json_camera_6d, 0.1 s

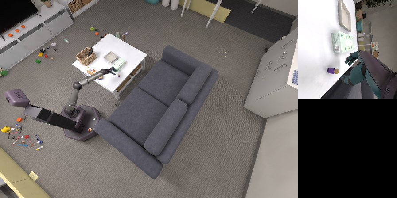R -487 -385 1808, 55 31 78, -4 -92 39, 41, tips 15 19 124, 23 75 125, 6 75 125, -10 40 66, -21 39 59. Base. Camera 2080, 3 -40 -92
{"arm": {"position": [-0.487, -0.385, 1.808], "rotation": [-0.835, 0.243, 0.493, -0.036, -0.919, 0.392], "gripper": 0.041, "thumb": [0.015, 0.019, 0.124], "index": [0.023, 0.075, 0.125], "middle": [0.006, 0.075, 0.125], "ring": [-0.010, 0.040, 0.066], "little": [-0.021, 0.039, 0.059]}, "base": [0.000, 0.000, 0.000]}

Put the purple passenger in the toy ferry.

{"arm": {"position": [-0.474, -0.374, 1.833], "rotation": [-0.835, 0.244, 0.493, -0.037, -0.919, 0.392], "gripper": 0.034, "thumb": [0.015, 0.023, 0.124], "index": [0.024, 0.072, 0.125], "middle": [0.006, 0.072, 0.125], "ring": [-0.010, 0.040, 0.066], "little": [-0.021, 0.039, 0.059]}, "base": [0.000, 0.000, 0.000]}
